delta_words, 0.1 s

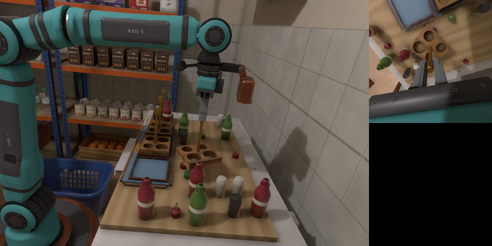R 78 248 642, 0 100 0, 17 0 99, 15. Camera 472, 4 39 92, 100 -9 0

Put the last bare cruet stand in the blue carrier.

R left 55 up 1 near 4 ccw 24 close 7
